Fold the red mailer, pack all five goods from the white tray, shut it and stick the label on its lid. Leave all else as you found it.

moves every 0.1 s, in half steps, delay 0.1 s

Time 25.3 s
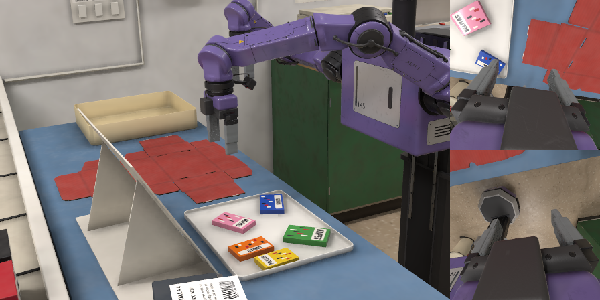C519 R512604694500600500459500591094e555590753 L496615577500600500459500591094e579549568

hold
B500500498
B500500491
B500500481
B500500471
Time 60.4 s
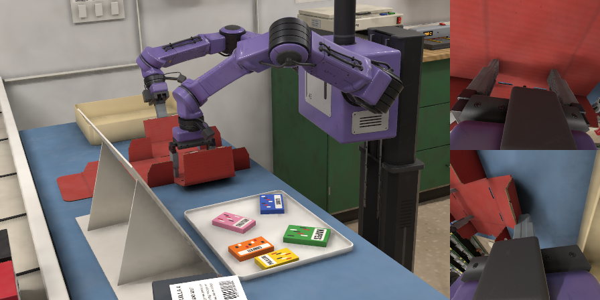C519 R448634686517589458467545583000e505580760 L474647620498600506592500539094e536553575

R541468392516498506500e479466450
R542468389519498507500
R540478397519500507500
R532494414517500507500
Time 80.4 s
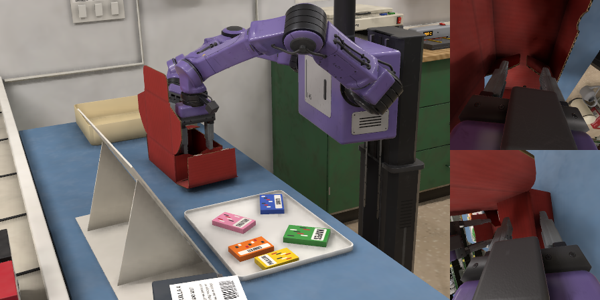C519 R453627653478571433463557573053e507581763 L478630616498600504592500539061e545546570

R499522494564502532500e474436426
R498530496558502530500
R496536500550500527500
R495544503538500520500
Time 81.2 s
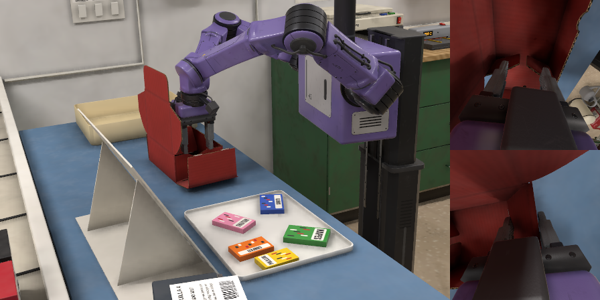C519 R453639653455586477455500589043e500567742 L478630616498600504592500539061e545546570

R494522505502500499495
R493510508
R492504511503500501495
R492502515506500504500
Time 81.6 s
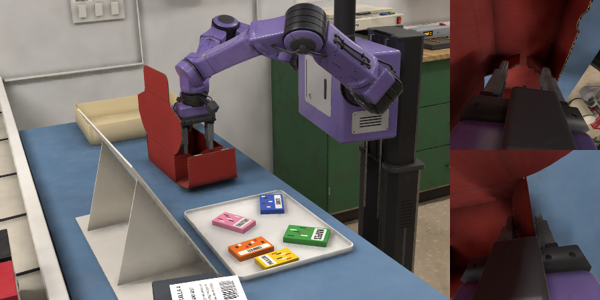C519 R452643654455587478455500589033e499569742 L478630616498600505592500539061e545546570

R489500519508500503472
hold
R488504512
hold
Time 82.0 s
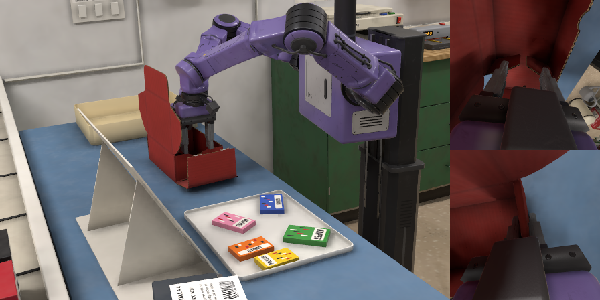C519 R451642656455587478455499589014e499569744 L478630616498600504592500539061e545546570

R494504501506502504500
hold
hold
hold
R494512501504500503506 L509474496508498503509
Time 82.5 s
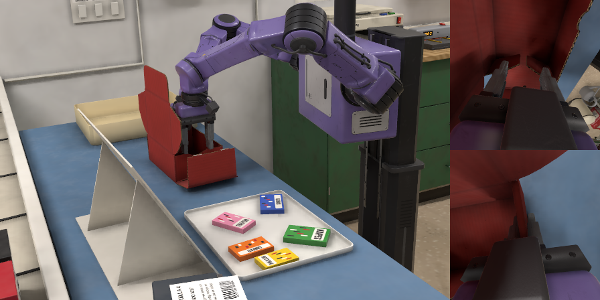C519 R451643656454587479455498589013e499569744 L478630616498600504592500539061e545546570

R494518501 L517434490514492507518
R496522502 L519414484521476512500
R498524501503500501506 L516426482525458515503e573478450
R498528501 L507452481525446515500e566484457
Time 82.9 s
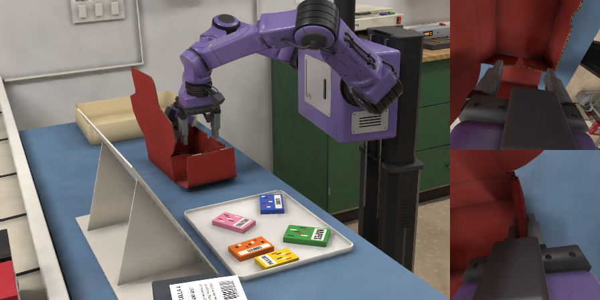C519 R451643656454586479455497589014e499569744 L481620615494599512589500545079e552542565

R498528501 L499472483521440512503e556484473
R496528502 L492484484519438511500
R496528502 L490488485516438510500
L490490483516438510500
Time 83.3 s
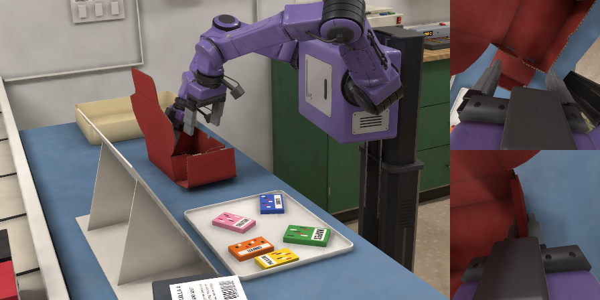C519 R451644656455587480455497589014e499569743 L482613612480596520570499571085e564538559

L488492484516438510504
L487492482516436510500
R496526500503500505510 L489494481515436508500
R496528500503500505504 L491494480517438507500
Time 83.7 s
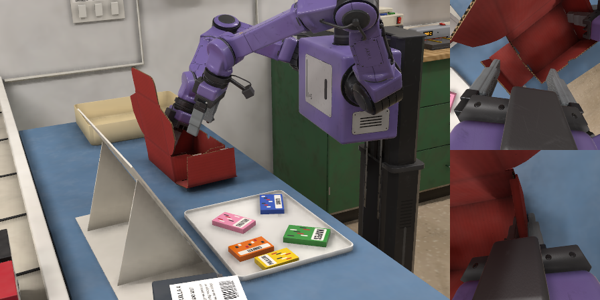C519 R451644656456587480455497589014e499569743 L481611608463591518530493595089e571532563

L490496478518438509503e529466551
L491498476518438509500e527466556
L493502472519438511500e524468559
R496528500 L497506466523440511500e524484522
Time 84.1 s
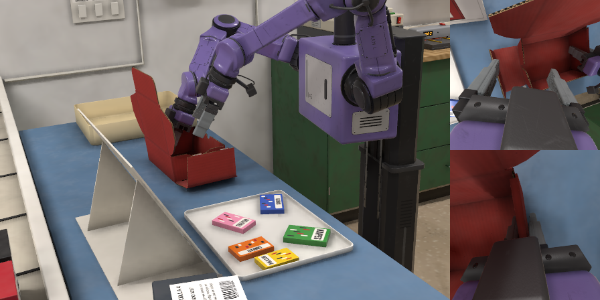C519 R451644657456588481455496589018e499569742 L480610605452587512494484599092e577525572

L504512456528446513500e525508468
L514528440534464515500e535540401
L523542432539484517500e550582350
R496522497496502506500 L522540448531496514500e547590362
